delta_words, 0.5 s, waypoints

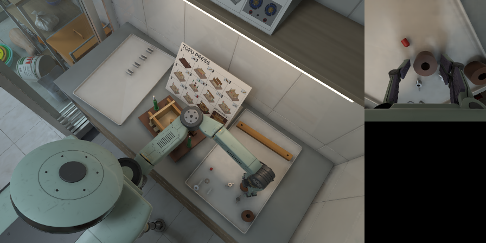R 318 1176 165, 0 100 0, 15 0 -99, 70. Base. Camera 1212, 1 92 39, 100 -1 0

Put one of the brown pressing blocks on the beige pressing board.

R down 1 tipaway 0 close 27 B500500500
